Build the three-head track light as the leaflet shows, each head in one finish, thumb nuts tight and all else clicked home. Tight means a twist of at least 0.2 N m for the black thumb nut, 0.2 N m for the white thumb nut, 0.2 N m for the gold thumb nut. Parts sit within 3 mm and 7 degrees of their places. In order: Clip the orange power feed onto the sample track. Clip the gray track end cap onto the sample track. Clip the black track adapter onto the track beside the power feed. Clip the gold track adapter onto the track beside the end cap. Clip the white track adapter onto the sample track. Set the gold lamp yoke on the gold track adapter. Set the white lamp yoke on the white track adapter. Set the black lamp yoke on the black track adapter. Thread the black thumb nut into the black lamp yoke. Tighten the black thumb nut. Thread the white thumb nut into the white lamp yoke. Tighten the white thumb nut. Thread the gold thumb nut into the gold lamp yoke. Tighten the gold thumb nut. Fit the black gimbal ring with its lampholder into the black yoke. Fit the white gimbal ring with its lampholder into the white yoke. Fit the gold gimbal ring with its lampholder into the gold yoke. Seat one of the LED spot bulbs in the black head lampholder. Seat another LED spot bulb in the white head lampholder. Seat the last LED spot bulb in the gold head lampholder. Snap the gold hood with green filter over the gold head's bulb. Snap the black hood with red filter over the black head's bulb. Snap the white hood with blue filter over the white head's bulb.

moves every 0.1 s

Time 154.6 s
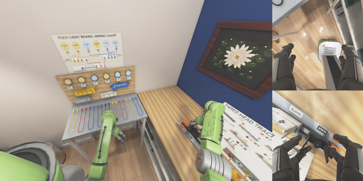C538 R623667340499600499416500554086t518449647i518551646m482524647r482476647e584620275 L465675328500600500597500478126t518574647i518426647m482426647r482574647e460638255

Rm500489499r500511499
hold
hold
Rm500498500r500502500
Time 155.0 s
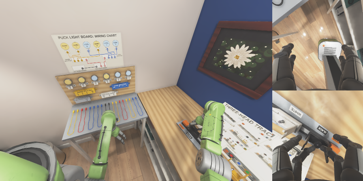C538 R623667340499600499416500554086t518449647i518551646m482514646r482486646e584620275 L465675328500600500597500478126t518574647i518426647m482426647r482574647e460638255

hold
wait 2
R503500498500476499500
R507501497500451499500
R508501497500440500500
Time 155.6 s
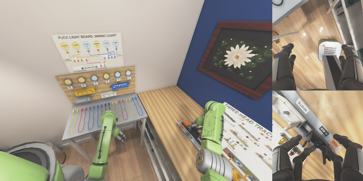C538 R624668339500600499403500523086t518449647i518551646m482513647r482487647e585618275 L465675328500600500597500478126t518574647i518426647m482426647r482574647e460638255

R508500499500439500500
R509499501500439500500e505485503
R508499503500439500500
R506499505501439500500
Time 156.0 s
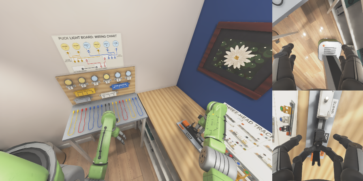C538 R628669340500600499421499439086t518449647i518551646m482513647r482487647e586614276 L465676328500600500597500478126t518574647i518426647m482426647r482574647e460638255

R504500506501442500500
R503503504501458499500
R500507502500480499500
R498507497500514500500
